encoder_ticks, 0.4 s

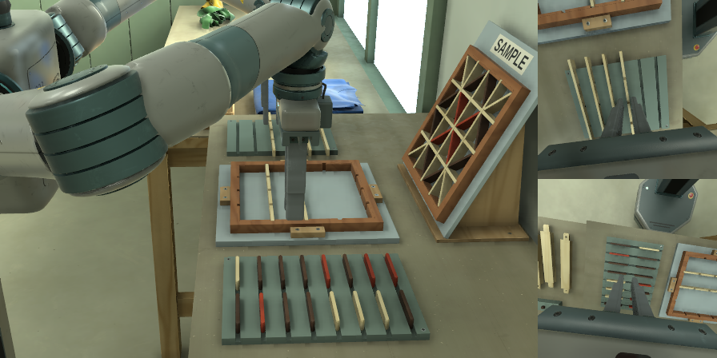R joints 118 52 -101 112 -70 94 -121, 529 -289 156, 0 0 -100, 0 100 0, 18. L joints 118 60 -119 114 -79 81 -40, 531 365 43, 0 0 -100, -100 0 0, 18. Torso joints 598. Camera 455 -1127 602, 4 90 -43, 100 -4 0
3392,2645,896,3323,1252,3120,667,18,3395,2736,695,3349,1146,2966,1588,18,598

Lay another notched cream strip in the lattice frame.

3392,2645,896,3323,1252,3120,668,18,3386,2745,691,3349,1133,2962,1582,18,598
